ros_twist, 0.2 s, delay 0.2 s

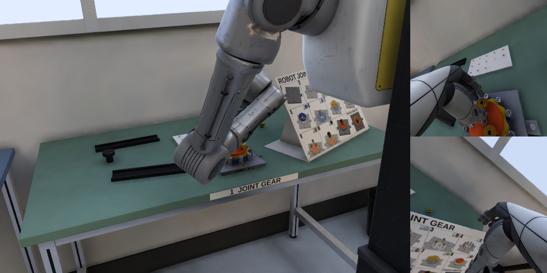R 559 -358 354, 0 0 -100, 100 0 0, 104, tips 9 -10 133, 25 112 135, 7 113 135, -11 113 131. L 530 116 79, 0 0 -100, -88 -47 0, 25, tips 15 -30 134, 26 -71 135, 7 -72 135, -11 -43 71. Base. Camera -458 552 514, 88 -30 -37, -35 -94 -5

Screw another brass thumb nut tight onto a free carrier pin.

right_twist: {linear: {x: 0.000, y: 0.000, z: 0.000}, angular: {x: 0.00, y: 0.00, z: 0.00}}
right_gripper: {position: 0.104}
right_thumb: {thumb_x: 0.000, thumb_y: 0.000, thumb_z: 0.000}
right_index: {index_x: 0.000, index_y: 0.000, index_z: 0.000}
right_middle: {middle_x: 0.000, middle_y: 0.000, middle_z: 0.000}
right_ring: {ring_x: 0.000, ring_y: 0.000, ring_z: 0.000}
left_twist: {linear: {x: 0.000, y: 0.004, z: -0.004}, angular: {x: 0.00, y: 0.00, z: -0.39}}
left_gripper: {position: 0.016}
left_thumb: {thumb_x: 0.001, thumb_y: -0.006, thumb_z: 0.000}
left_index: {index_x: 0.000, index_y: 0.000, index_z: 0.000}
left_middle: {middle_x: -0.005, middle_y: -0.017, middle_z: 0.001}
left_ring: {ring_x: 0.000, ring_y: 0.000, ring_z: 0.000}
cmd_vel: {linear: {x: 0.000, y: 0.000}, angular: {z: 0.00}}
